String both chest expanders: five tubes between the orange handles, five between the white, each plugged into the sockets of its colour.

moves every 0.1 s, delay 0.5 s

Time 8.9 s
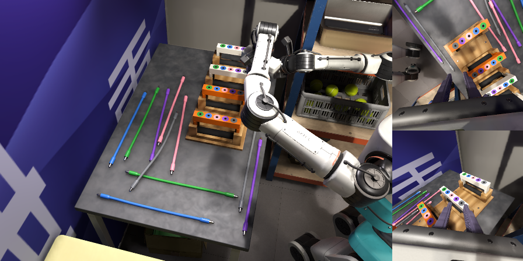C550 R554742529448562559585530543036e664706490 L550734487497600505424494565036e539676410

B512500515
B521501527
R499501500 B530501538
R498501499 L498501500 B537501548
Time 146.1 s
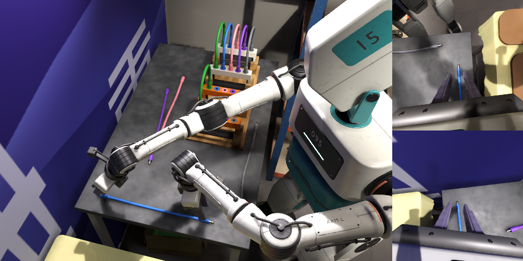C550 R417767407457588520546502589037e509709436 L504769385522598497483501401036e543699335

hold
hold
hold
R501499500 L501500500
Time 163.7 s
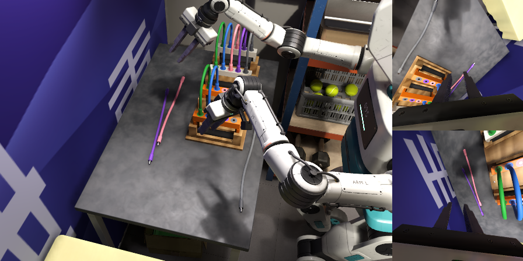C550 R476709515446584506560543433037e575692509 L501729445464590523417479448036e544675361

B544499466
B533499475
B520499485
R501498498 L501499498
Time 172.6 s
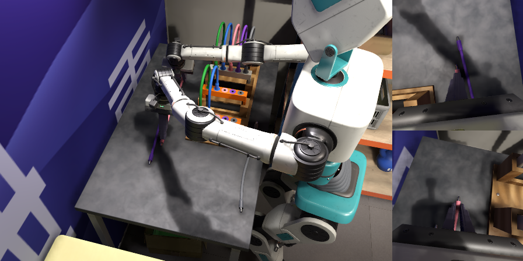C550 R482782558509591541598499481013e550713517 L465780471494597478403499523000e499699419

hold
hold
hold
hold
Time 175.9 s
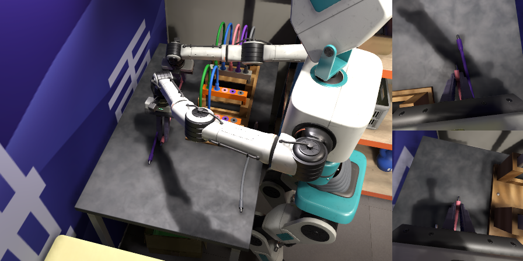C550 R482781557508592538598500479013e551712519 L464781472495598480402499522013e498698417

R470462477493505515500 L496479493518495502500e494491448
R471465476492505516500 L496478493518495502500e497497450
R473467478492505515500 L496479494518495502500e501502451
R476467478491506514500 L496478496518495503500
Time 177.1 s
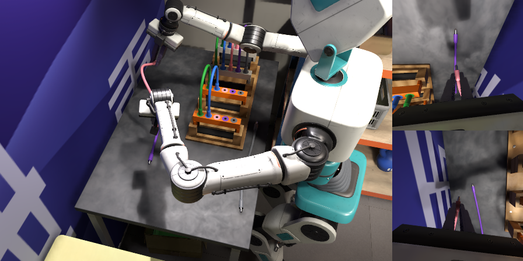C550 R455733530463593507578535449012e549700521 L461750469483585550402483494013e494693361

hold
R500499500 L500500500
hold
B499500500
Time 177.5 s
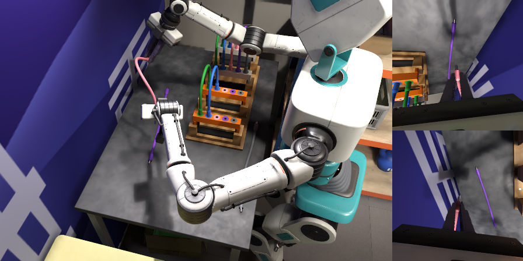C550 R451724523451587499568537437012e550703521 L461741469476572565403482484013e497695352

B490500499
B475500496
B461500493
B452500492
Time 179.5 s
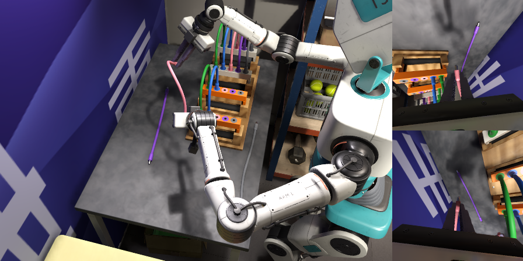C550 R479722515448585499563538432012e578704511 L488740461477570568403482486013e520695342

R516494508489511510500 L514494505510500499500
R519496507489511510500 L514494505510500499500
R523498506489511510500 L514495505510500499500
R528500506490510511500 L515497505510500499500
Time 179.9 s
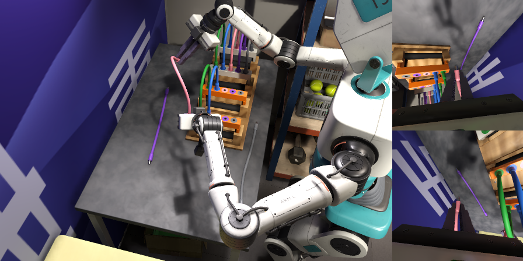C550 R483720518436577496547536420012e584717516 L493737463476560577403483482013e522698337

R536503504490509511500 L517500505510500499500
R543505502489508510500 L518501506510501498500
R546507498491506508500 L518504507509501498500
R544510494492504507500e534534485 L516506507508501498500
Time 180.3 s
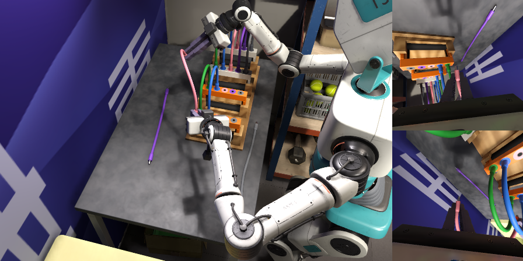C550 R492718521424565496528527408012e592731517 L499735465476548585403488480013e525701333

R535516489493501505500e533530481 L515506509507501498500
R526523486494499504500e533527479 L514506510506501498500
R519532482493498503500e536526474 L513506512505501499500
R514538480492497503500e537525470 L513506513505501499500
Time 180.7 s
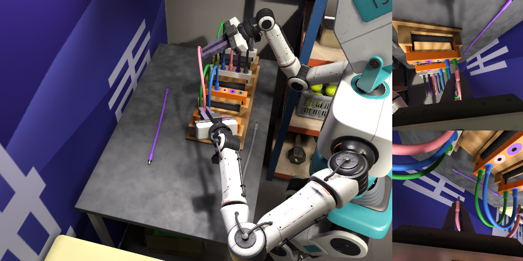C550 R510720522414551498512516402012e607748514 L507735468478536591402493479013e527709331

R510532484494498502500 L509505510504500499500
R507523489496499501500 L506504507503499499500
R503511494
L501500501501500500500
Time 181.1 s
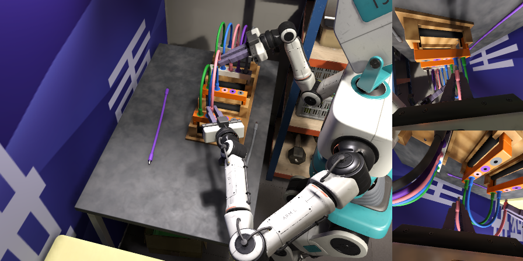C550 R522730516411545493511507401012e622761504 L513738472480528594402498480013e529718333

R500501499
R500501500499500500500
R500500500
hold
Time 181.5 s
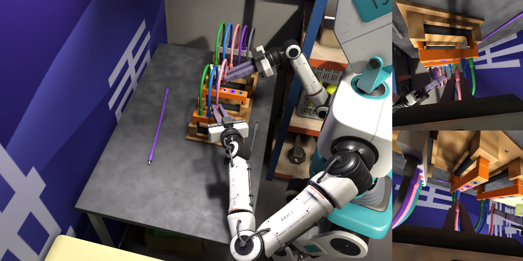C550 R526740511410542489513500401012e633767496 L516740475480524595402500480013e531725336

hold
R500502500 L501502500
R500504499 L501504500
R501507498500500501500 L501507500
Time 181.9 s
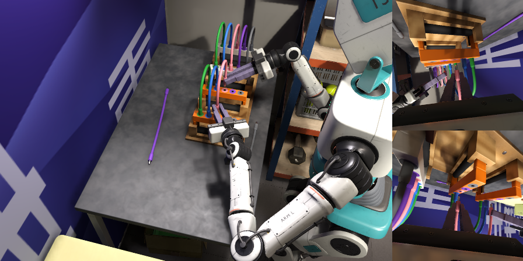C550 R525740511410542488513499401012e633767496 L516740475480523595402500480013e531725336

R501508498 L501508500499500500500
R501508499 L501508500
R501508500 L500509500
R500508500 L500509500
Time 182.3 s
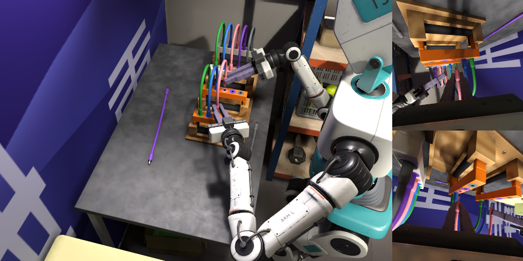C550 R525741510410542488513499401012e633767496 L517740475480523595402500480013e531726336

R500509500 L500508499
R500511501500500499500 L499512499499500499500
R500516502500500496500 L497517499497499498500
R499520502499500494500 L496522498496499497500
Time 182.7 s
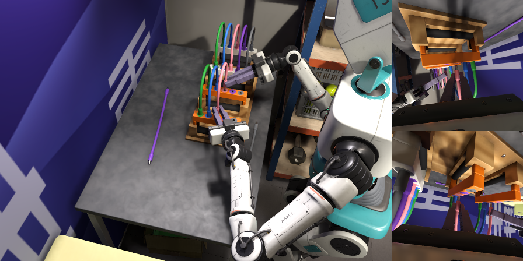C550 R526745510410541488513499401012e637768494 L517744475481524595402500480013e532728336

R499523503499500494500 L494524498495498497500
R499526503499500493500e501501497 L493529498493498497500
R499531504499500491500 L492533497492497496500
R499531504 L492533497
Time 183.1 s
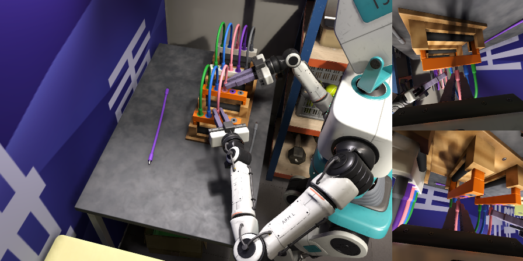C550 R526746510409540488513500401012e638768493 L517745475481522596402500480013e533729336

R499531504 L492533497
hold
hold
R499520503501501493500 L494522498493498498500
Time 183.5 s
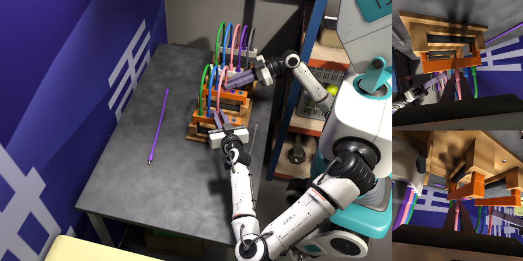C550 R526748510409540488513499401013e639768492 L517747475481522596402500480013e534730336

R499513502501501495500 L496515499495499499500
R500506501501501497500 L498507500496500500500
R500500500501500498516 L500501501498500501510
R500499500501500499500 L500500501
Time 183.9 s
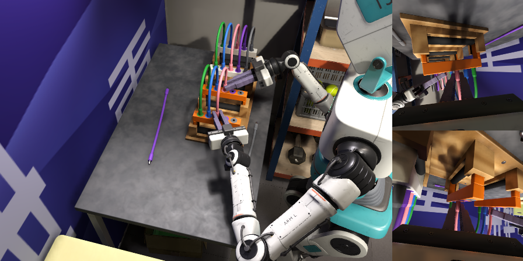C550 R526749510409540487513498401013e639768492 L517748475481522596402501480013e534730336

hold
L500500500
hold
R500500500
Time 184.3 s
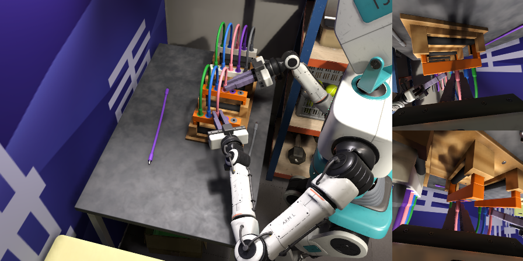C550 R526749510409541488513499401013e639769492 L517748475481523595402501480013e534730336

R501500500 L501500498
R510499503 L502497490
R519498505499500500500 L504494482
R522495503 L505494478499501499500
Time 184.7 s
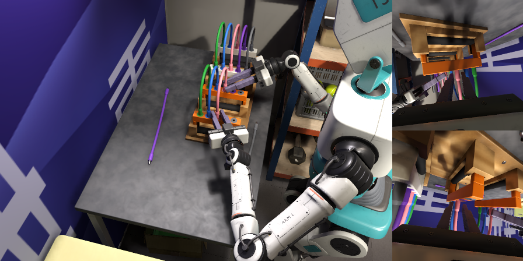C550 R526748510410541488513500401029e639769492 L517748475481524595402500480023e534730336

R520490499501498500500e509500503 L504496479498501499500
R514478490502495501500 L499501484496500500500
R507467481503493502508 L494506488494499500513
R501459475505492503500 L490509491492498499500
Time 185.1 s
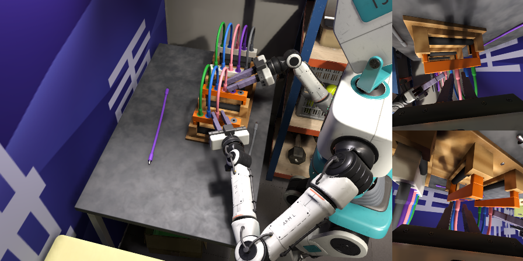C550 R531747511410541488513499401029e642769493 L518746470481524595402500480023e535727332

R498455471506491503500e466490520 L489512494490498499500
R495453470506490504500e458486520 L488513497490498500500e488484507
R491454471506490504500e455481521 L488512498490499500500e488486509
R486457474506490504500e454477520 L489511498489499500500
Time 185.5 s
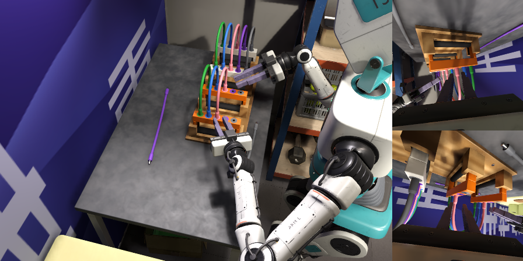C550 R536738507410540484519502402029e642768496 L517746464481529594402500480023e535720326

R480461478506491503500e455473517 L490511499489499500500
R470469483507491501500e456470514 L490510500489500500500
R462477488509491499500e459467511 L489510499488500499500
R455484493510491497500e462465510 L489510498487500499500
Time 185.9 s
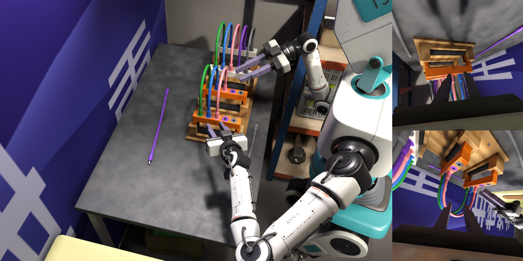C550 R534718494411537475532513406037e625762506 L512751462478543588403497477036e531713328

R450490498511491496500e465462509 L489509497486500499500
R449497504512491494500e468460508 L489508496486501499500
R450502508513491492500 L489507496486502499500
R454507511513492491500 L489506495486501499500
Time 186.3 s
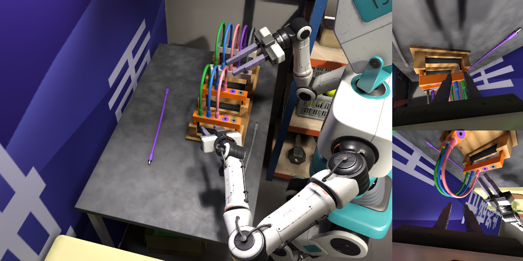C550 R519703486415541467546525415037e605748512 L507756461478559578403493478036e526709333

R459511512513492491500 L489505495486501498500
R465514512513493491500 L489505495487502498500
R470515512513494491500 L490504495489502499500
R478513510510495493500 L493503496491501499500
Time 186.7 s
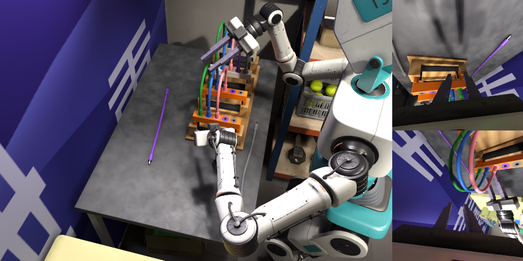C550 R498702488426556464560534428037e591730516 L502760460480574564402490481036e521705341

R486510508507497496500 L496501497494501499500
R494506505503499498500
L499500499499500500500
R500501500
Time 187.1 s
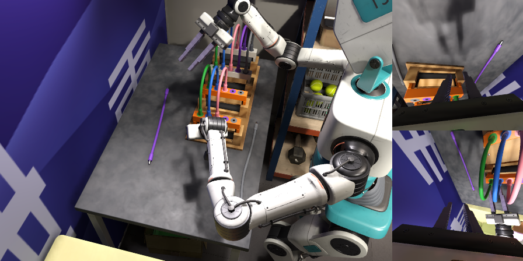C550 R485707493437571468572536440037e582711515 L498761458483584551402489485036e518701348

hold
B501500500
B509500504
B524500510
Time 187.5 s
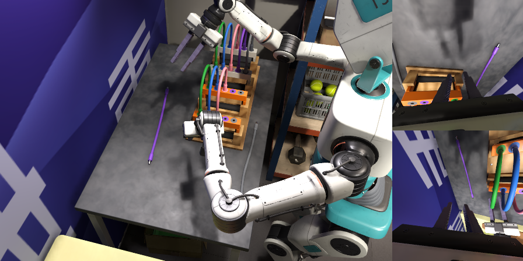C550 R481709495442576470575536445037e580705514 L497762457484587546401489487036e517700351

B539501515
B549501519
B552501520
B546500518
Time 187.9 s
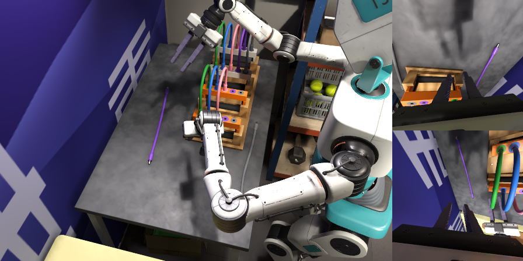C550 R480709495441575470575537445037e578705514 L496761457484587546402489486036e516700351

B534500513
L502499500 B518500507
hold
hold
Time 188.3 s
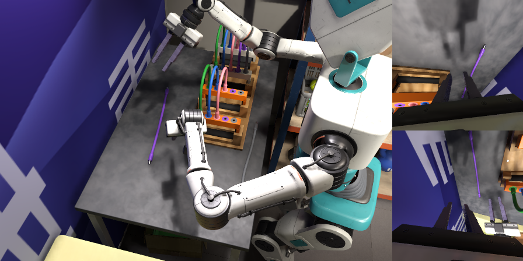C550 R458710495443576467578536449037e556705520 L476762458482587545402489481036e502700354

hold
hold
hold
hold
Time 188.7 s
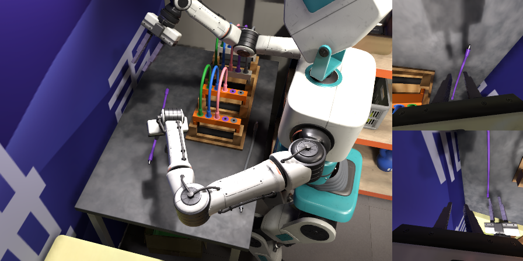C550 R448710495444576466579536451037e544705523 L467762459481587545403490479036e495700355

R500501501
R499508505503498498500 L498502499497500499500
R498516510506496496500 L495504498494501499500
R498524517510494494500 L493505498491502498500
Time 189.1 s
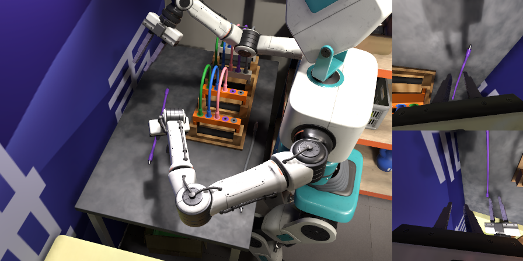C550 R448709495444576466579536451037e545705522 L467762459481587545403489479036e496700355

R499531524512493493500 L492505497488503497500
R501535528513492492500 L492505496487503496500
R504536529514491492500 L491506496487502497500
R508536529514491493500 L492506495486502497500
R510536530513491493500 L492504495486503497500
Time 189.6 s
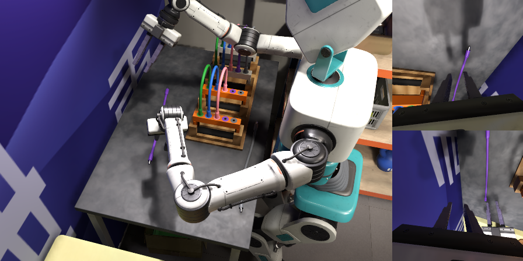C550 R448718501452583471585536461037e544702522 L465763458484592536402490482036e494699359

R512536531513491492500 L492504495487503497500
R513534529513491492500 L493504495488502497500
R515534527513491492500 L494503495488502497500
R516534527513491491500 L494503494487502497500
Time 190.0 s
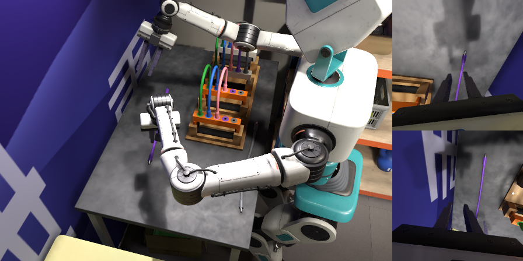C550 R450731512464591481592532477037e543699521 L462766456489598519401492487036e491697371

R516533526513491491500 L495503494488502497500
R516532523513491491500 L495502494489503497500
R517532521513492492500 L496502494489502498500
R516530518512493492500 L497502494489502498500
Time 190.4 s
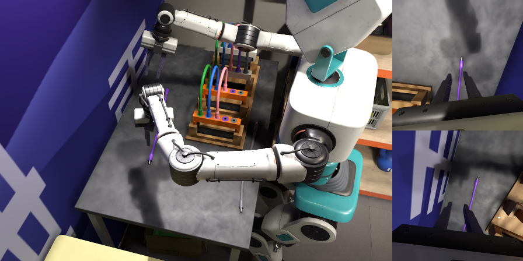C550 R456749526479598497598521498037e544700521 L458767454495600498400495493036e491695384

R513524514509494494500 L498501496492502498500
R508516508506495496500 L499501497495501499500
R504508505
L500500499499500500500
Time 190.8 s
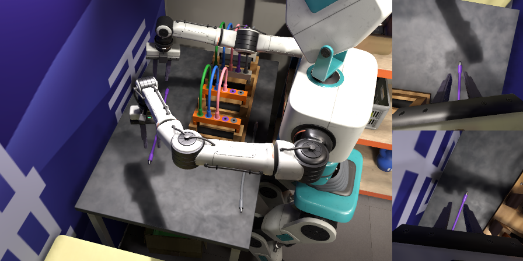C550 R464763536491599514599507514037e544704521 L456768451499598481400499496036e492695396

hold
hold
hold
hold
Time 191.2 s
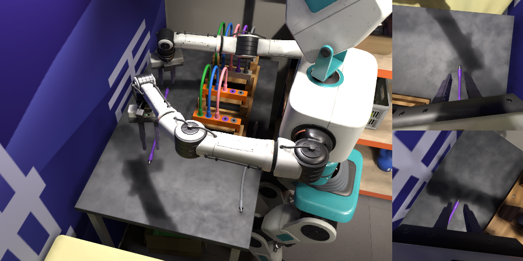C550 R467769540495598521598501520037e545708521 L456769450501597475400500498036e493695402

R501499499
hold
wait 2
R499501498500498500505 L498501500500500500497
R498503496500496500500 L497503500500500500497
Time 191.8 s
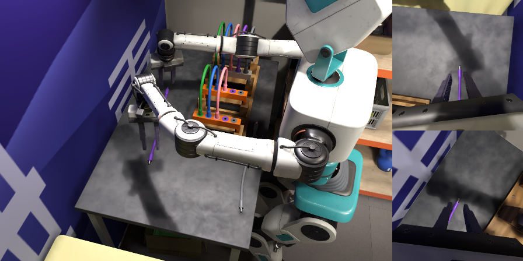C550 R467769540495598521598501519037e545708521 L456769450501597474400500498036e493695403

R498510493500494500500 L496510499500499500500
R497516492500494500500 L496517499
R498520495500496499500 L497520499
R499521498500498500500 L499521500
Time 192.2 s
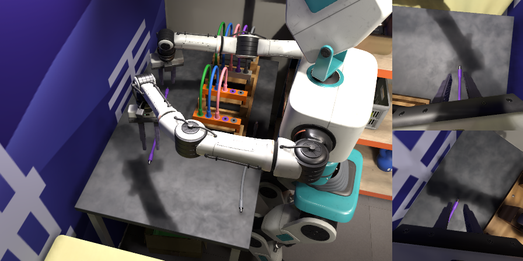C550 R467769539495598521598501521038e545709521 L455769450501597475400500498036e493695403

R500519500 L499519500
R500515501 L500516500
R500511500 L500511500e501502501
R500508500 L500507500
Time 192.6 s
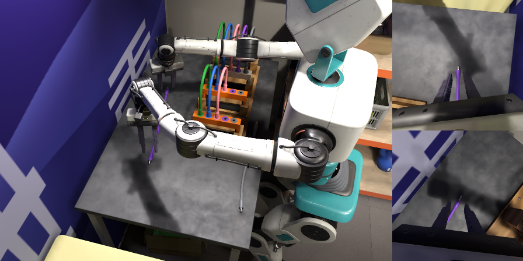C550 R466775536494598521596500528042e545711519 L454775450501597474400500497033e494699404

hold
L500501500
L500500500500500500467
hold
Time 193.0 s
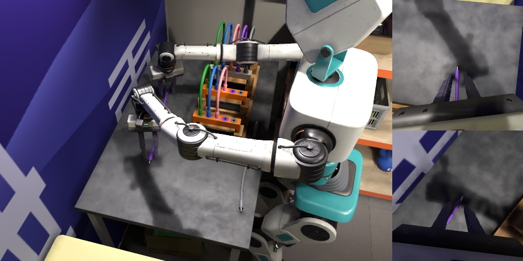C550 R466782536493598521596500529042e545714518 L454782449501597474400500497033e495702406

R500500500
hold
hold
hold
R500500500500500500460
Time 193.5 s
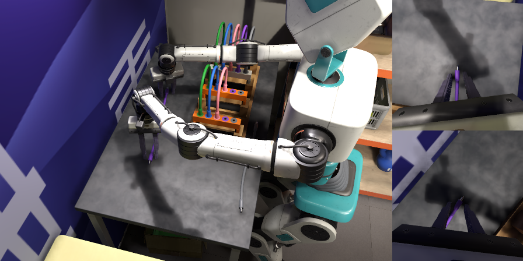C550 R466783536493598521596500529042e545714518 L454783450501597475400500497032e495702406

hold
hold
hold
hold
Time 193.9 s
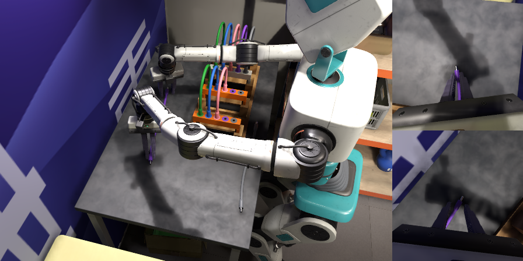C550 R466783536493598521596500529042e545714518 L454783450501597475400500497013e495702406

hold
hold
hold
R501495499497502500500 L499495501502498501500
R502489498493504500500 L499489503504497502500
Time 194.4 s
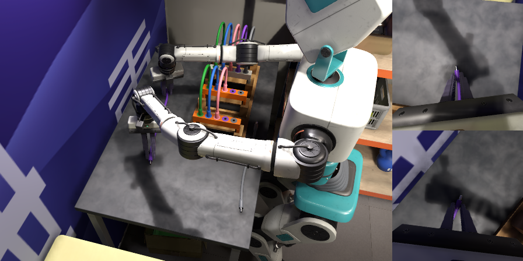C550 R466783536493598521596501529014e545714518 L454783450501597475400500497012e495702406

R500478495489506501500 L499481505507495504500
R498469491487508502500 L500476505509493505500
R492460487488509504500 L501474503510493505500
R487456483490508505500 L502475501510493505500
R484454480491508506500 L504476498510493505500
